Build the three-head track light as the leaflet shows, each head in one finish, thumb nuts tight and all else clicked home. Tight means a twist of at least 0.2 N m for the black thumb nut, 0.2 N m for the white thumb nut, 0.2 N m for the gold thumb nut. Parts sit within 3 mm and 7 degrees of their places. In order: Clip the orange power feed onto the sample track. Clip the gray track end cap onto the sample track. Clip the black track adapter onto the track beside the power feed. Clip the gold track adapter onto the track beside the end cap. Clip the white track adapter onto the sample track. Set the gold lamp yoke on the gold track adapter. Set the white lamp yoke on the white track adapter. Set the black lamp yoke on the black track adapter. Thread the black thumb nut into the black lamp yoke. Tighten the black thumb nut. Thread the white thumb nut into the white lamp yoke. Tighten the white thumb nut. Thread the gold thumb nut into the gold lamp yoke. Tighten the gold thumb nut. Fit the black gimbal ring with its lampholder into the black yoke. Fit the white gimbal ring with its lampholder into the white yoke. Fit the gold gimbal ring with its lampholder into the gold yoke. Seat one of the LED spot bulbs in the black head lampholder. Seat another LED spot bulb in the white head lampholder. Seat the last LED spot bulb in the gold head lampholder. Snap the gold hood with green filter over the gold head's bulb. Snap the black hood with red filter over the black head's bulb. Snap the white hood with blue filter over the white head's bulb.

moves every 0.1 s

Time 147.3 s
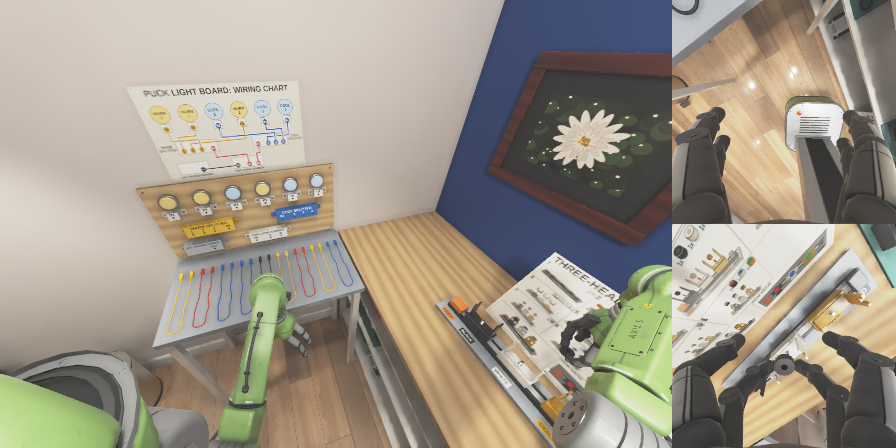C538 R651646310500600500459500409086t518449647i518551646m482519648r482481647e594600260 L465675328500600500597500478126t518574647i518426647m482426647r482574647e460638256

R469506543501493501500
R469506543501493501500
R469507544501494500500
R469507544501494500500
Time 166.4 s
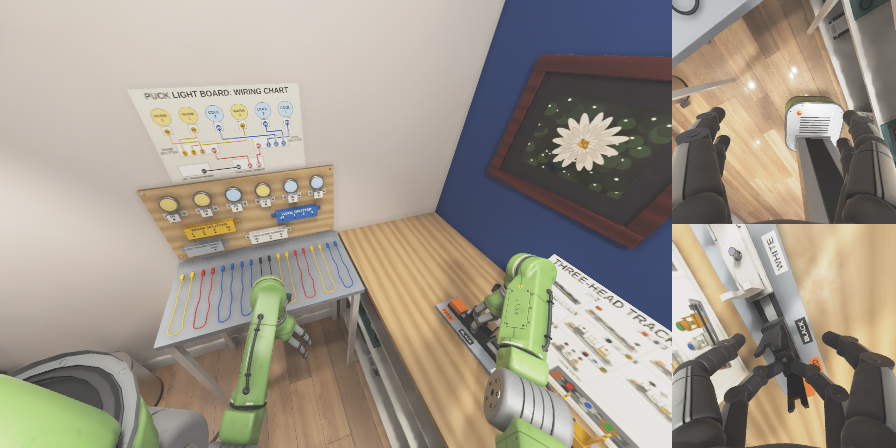C538 R626670339500600499401500490086t518449647i518551646m482514646r482489646e585620275 L465677328500600500597500478126t518574647i518426647m482426647r482574647e460639255

R508499502500439500500
R507499504500439499500
R506500506501439500500
R504502506501449500500
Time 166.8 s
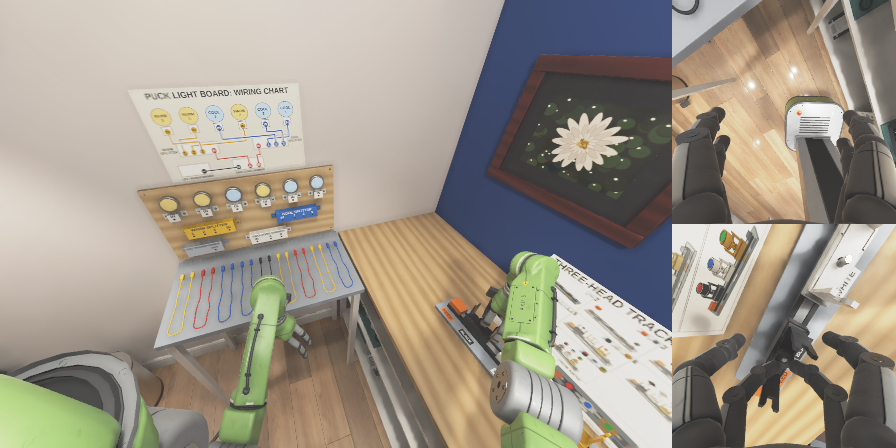C538 R629670341500600499445500416086t518449647i518551646m482513646r482487647e587615277 L465677328500600500597500478126t518574647i518426647m482426647r482574647e460639255

R501506503500467500500
R498507499500497499500
R496507494500531499500r500499501e497507496
R494507491500553500500m500499501r500498501
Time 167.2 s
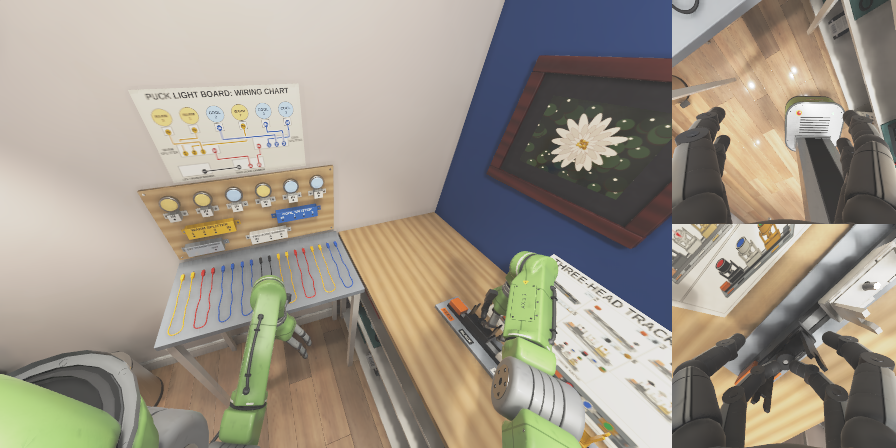C538 R630671342501600500453501412086t518449647i518551646m482513646r482488646e588615277 L466677329500600500597500478126t518574647i518426647m482426647r482574647e460640256

R492507491500561501500m500499502
R491507493499563501500m500499503r500497502
R490507495499563501500
R489507498498563500500m500501503
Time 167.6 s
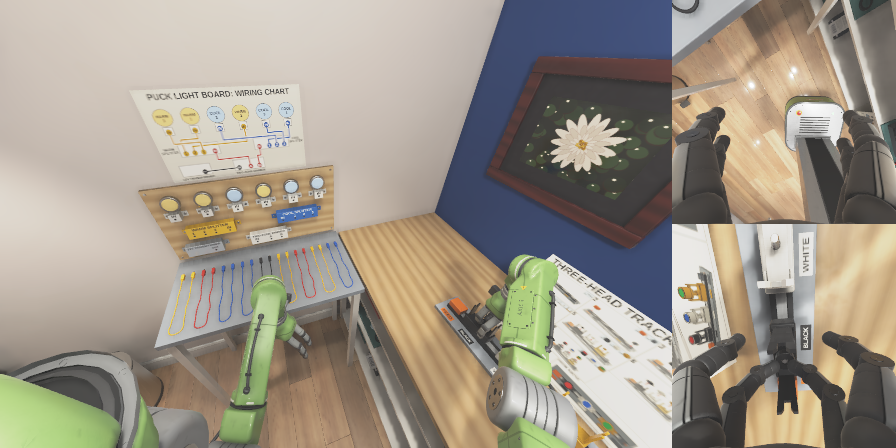C538 R627671340500600501402500480086t518449647i518551646m482511647r482486647e586620276 L466677329500600500597500478126t518574647i518426647m482426647r482574647e461640257

R490507500498563500500
R492505501499553501500m500503499r500501499
R495500501499534501500m500507498r500503498
R498498500499518501500m500508499r500504498
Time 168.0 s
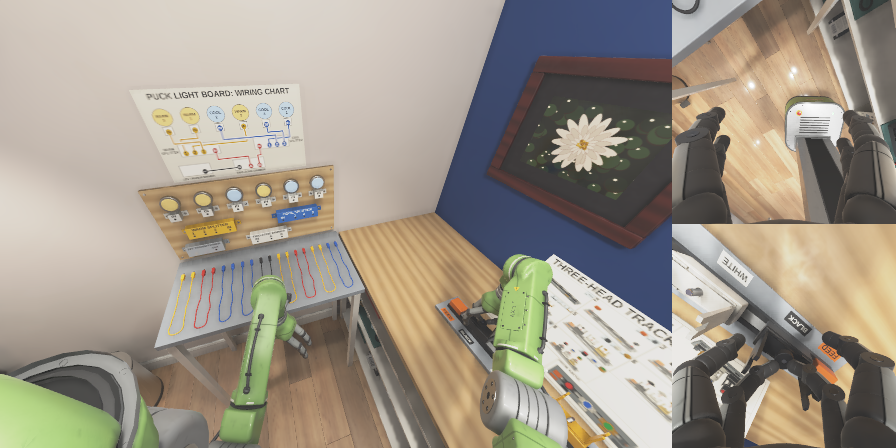C538 R623671340500600500413500549086t518449647i518551646m482512646r482487646e584623275 L466677329500600500597500478126t518574647i518426647m482426647r482574647e460640256

R499497499m500505500r500504499
R498497498m500499500r500500501
Rm500497501
Rm500497501r500498501
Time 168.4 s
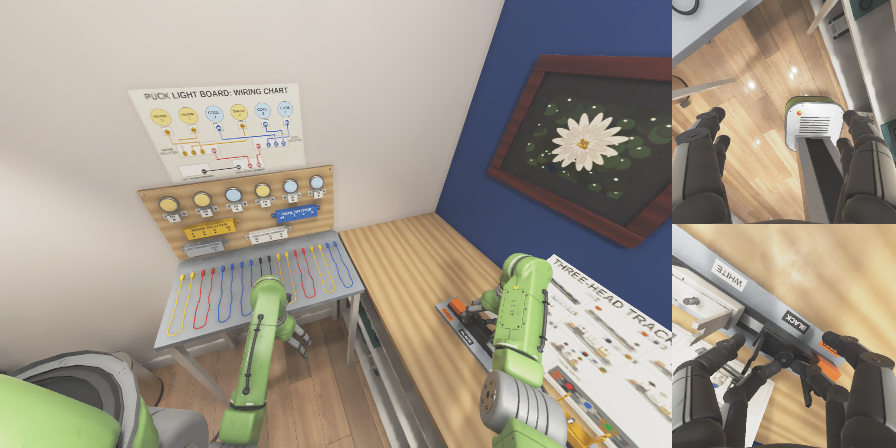C538 R623670339499600500416500554086t518449647i518551646m482515646r482488646e584623275 L465677328500600500597500478126t518574647i518426647m482426647r482574647e460639255

hold
Rm500498500
R500500500
hold
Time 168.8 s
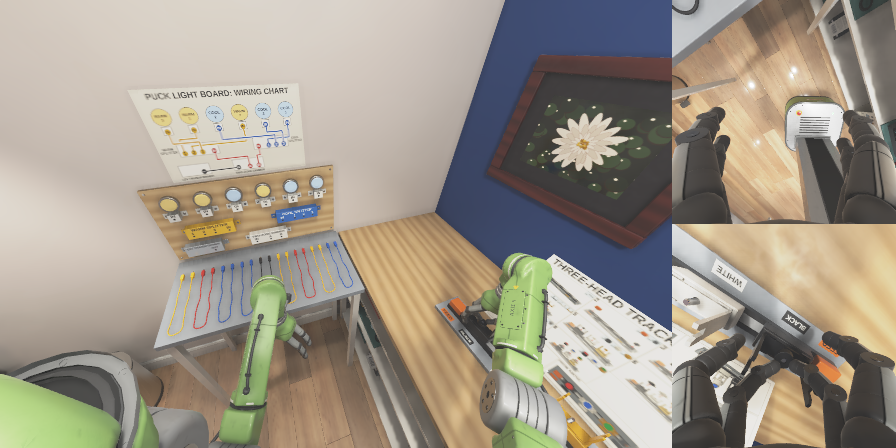C538 R623671340499600500416500554086t518449647i518551646m482513647r482488647e584622275 L465677328500600500597500478126t518574647i518426647m482426647r482574647e460640255

hold
hold
R503499498500476500500
R507500497500451500500
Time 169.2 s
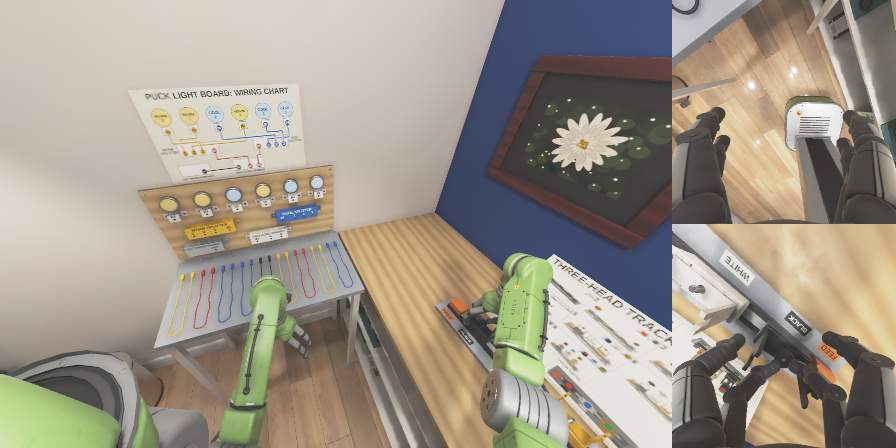C538 R624671339499600499406500534086t518449647i518551646m482513647r482487647e584622275 L465677328500600500597500478126t518574647i518426647m482426647r482574647e460640255

R509500497500439500500
R509499499500439499500
R508498502501439499500
R507499503501439500500
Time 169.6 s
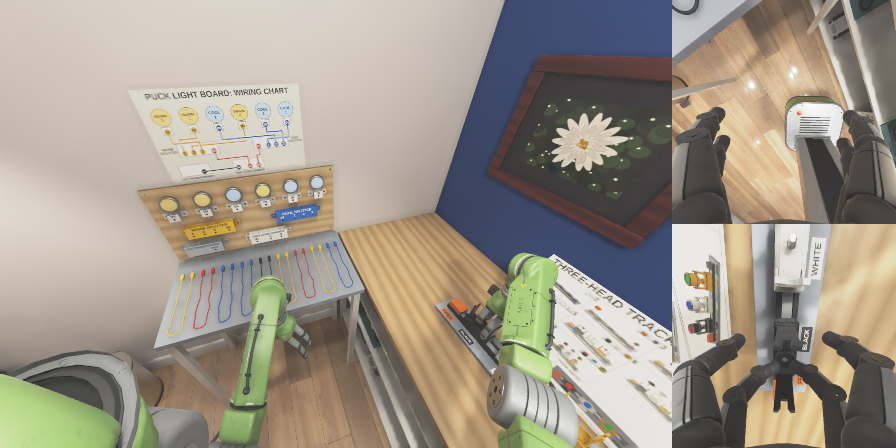C538 R628671340500600500415500448086t518449647i518551646m482513647r482487647e586618275 L465677328500600500597500478126t518574647i518426647m482426647r482574647e460640255

R506499505500439500500
R505499506500442499500
R502504505500458500500
R500509501500480500500
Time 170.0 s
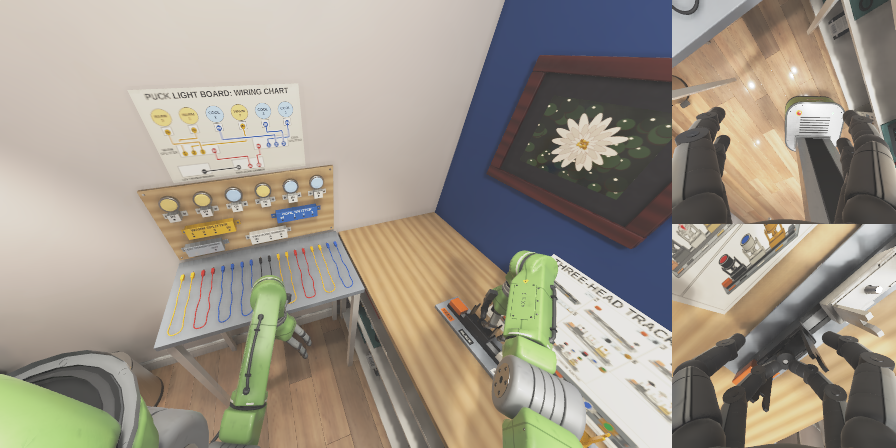C538 R630671342500600499469499405086t518449647i518551646m482513646r482488646e588614278 L465677328500600500597500478126t518574647i518426647m482426647r482574647e460640255

R498508496501514500500r500499500
R496508492500544500500r500498501
R494508492499560500500m500501501r500497501
R492507493499563500500m500501502r500497502
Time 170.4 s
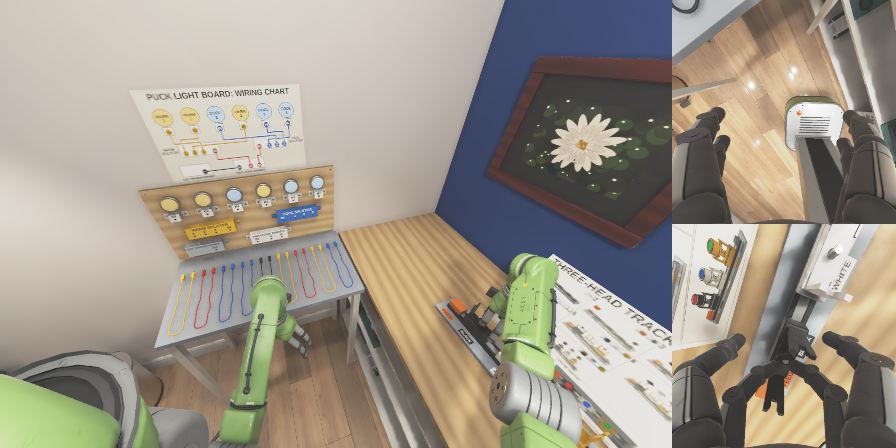C538 R629671341500600500420500440086t518449647i518551646m482513646r482488646e587617277 L466677329500600500597500478126t518574647i518426647m482426647r482574647e460640256

R490507494499563500500m500501502
R489507497499562500500m500501503r500496503
R489507499499563500500
R490507501499560501500
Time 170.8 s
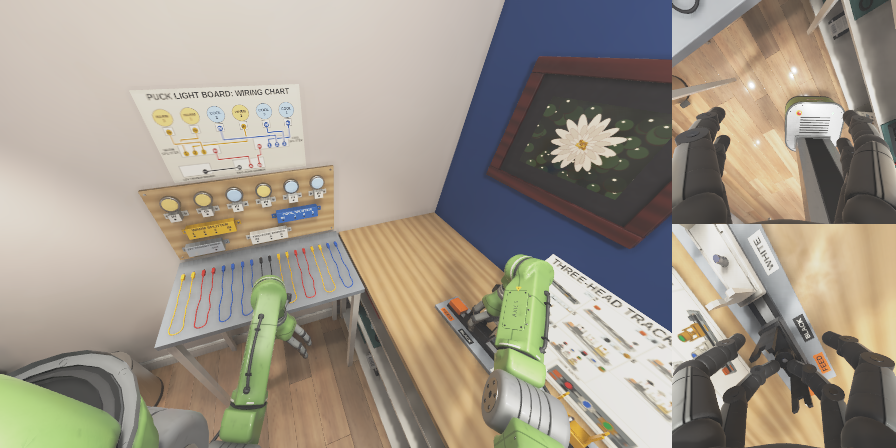C538 R625671340501600501403501524086t518449647i518551646m482511647r482487647e585622276 L466677329500600500597500478126t518574647i518426647m482426647r482574647e461640256

R493503501499544501500m500504500r500500499
R496499500499521501500m500506499
R501498498499487501500m500508498r500501498
R505498496499457501500m500507499
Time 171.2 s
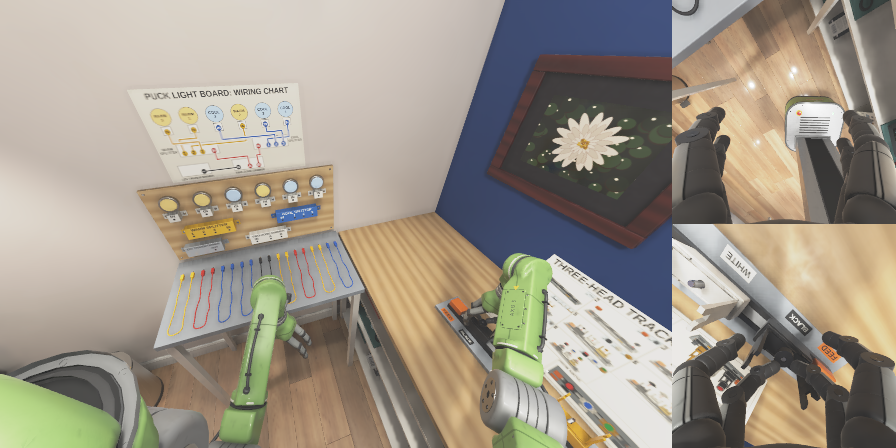C538 R624671339500600499406500533086t518449647i518551646m482516645r482487646e584623274 L465677328500600500597500478126t518574647i518426647m482426647r482574647e460639255

R507498496500442500500m500500501r500500501
R508498498500439500500m500496501
R508498500500439500500
R508499504500439500500
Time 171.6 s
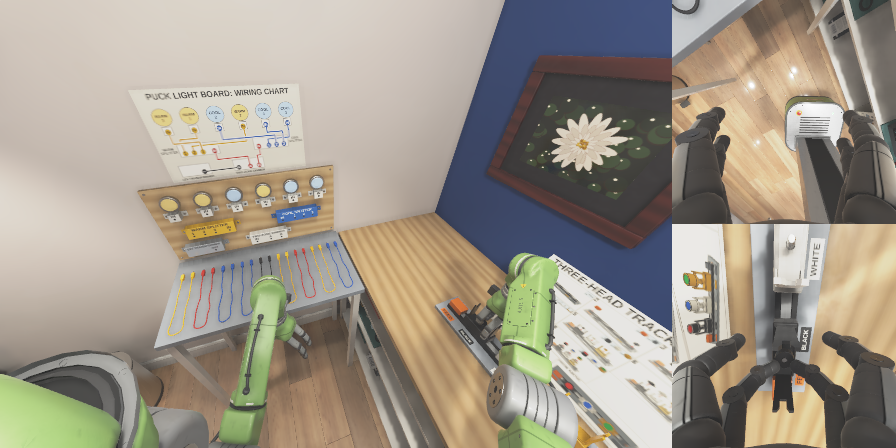C538 R628671340500600499415499448086t518449647i518551646m482514646r482487647e586619276 L465677328500600500597500478126t518574647i518426647m482426647r482574647e460640255

R507500506500439499500
R505500506501442500500
R502504504501458500500
R500507501501480499500
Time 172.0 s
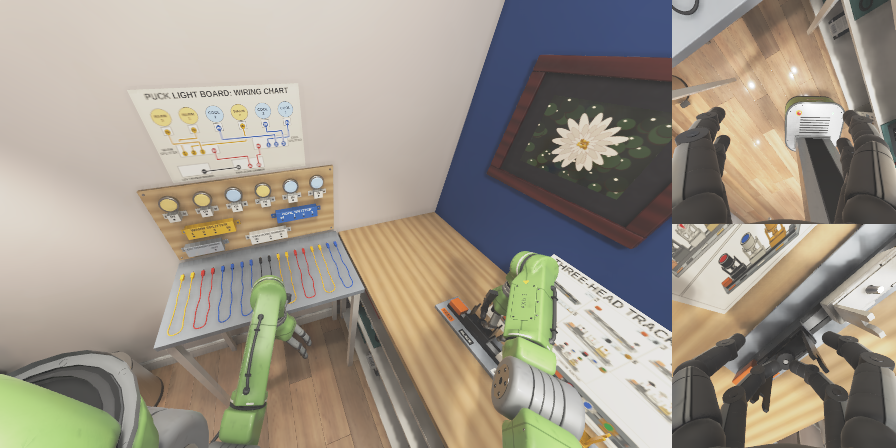C538 R630672342500600500469500405086t518449647i518551646m482513646r482487647e588615277 L465677328500600500597500478126t518574647i518426647m482426647r482574647e460640255

R498507496500515499500m500499501
R496507493500544500500m500500502
R494507492500559500500m500499503r500501499
R492507493499562500500
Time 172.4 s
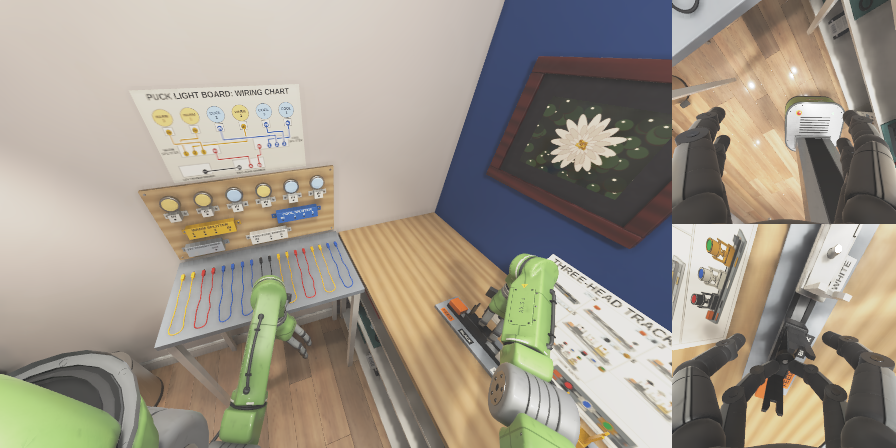C538 R628672341500600501420501440086t518449647i518551646m482512646r482486647e587618277 L466677329500600500597500478126t518574647i518426647m482426647r482574647e460640256

R491507495499563500500r500502499
R490507497499563500500m500501503r500503499
R490508499499563501500m500503503r500504499
R491507501499560501500
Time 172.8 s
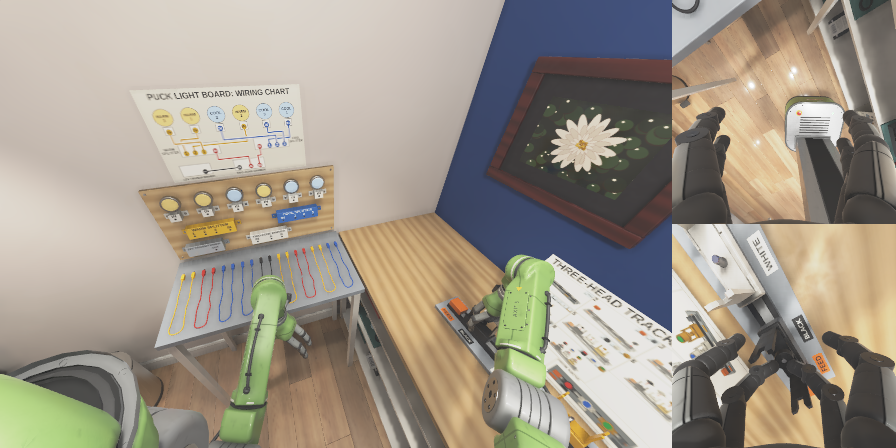C538 R625671340500600501403500524086t518449647i518551646m482511647r482486647e586622276 L466677329500600500597500478126t518574647i518426647m482426647r482574647e461640257

R493503501499544500500
R497499500499521500500m500504499r500502499
R502498499499487500500m500507499r500501500
R506498497499458500500m500508498r500499500
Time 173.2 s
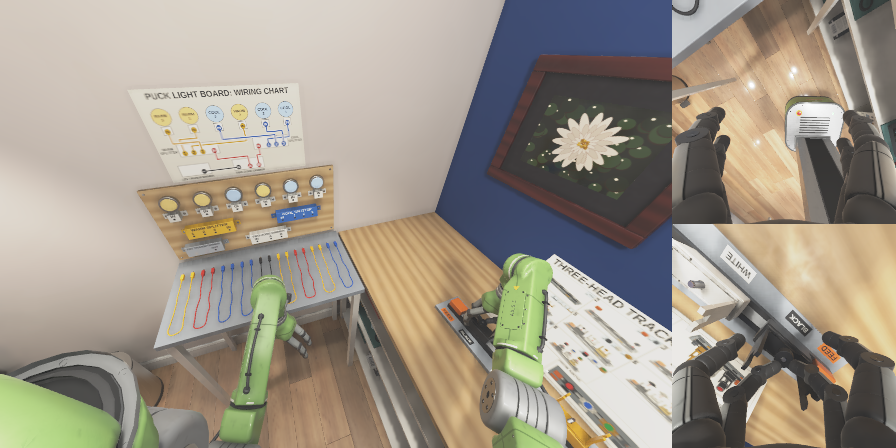C538 R624671339500600500406500533086t518449647i518551646m482515646r482488646e584623275 L465677328500600500597500478126t518574647i518426647m482426647r482574647e460639255

R508498496500443500500m500502500r500499501
R508498498500439500500m500498501
R507498501500439500500
R507499504500439500500m500497500
